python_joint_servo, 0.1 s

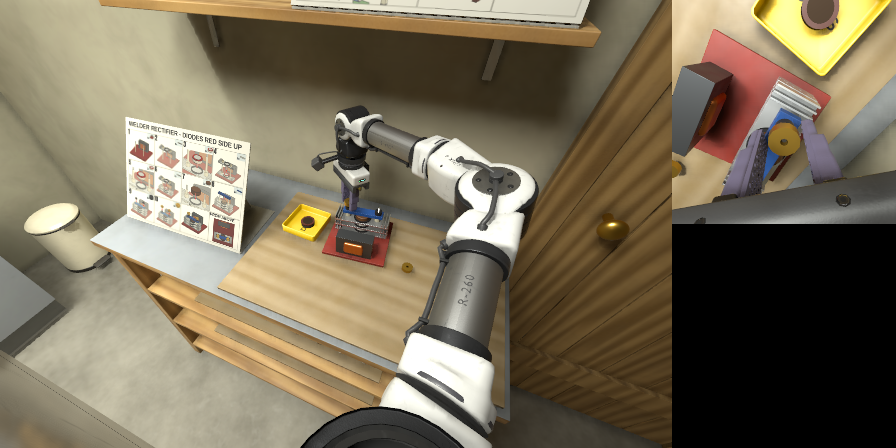R joints 14 102 -101 72 -75 83 98, 819 230 952, -1 0 -100, 66 75 0, 34. Torso joints 661. Base. Head 23 44. Camera 246 31 1456, 66 27 -70, 38 -92 0
arm.servo_j([0.237, 1.778, -1.767, 1.252, -1.305, 1.454, 1.704])
arm.gripper.move(0.034)
torso.move(0.661)
base.move(0.000, 0.000, 0.000)
head.move(0.394, 0.773)

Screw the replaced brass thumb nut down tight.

arm.servo_j([0.246, 1.756, -1.734, 1.261, -1.341, 1.470, 1.155])
head.move(0.395, 0.772)
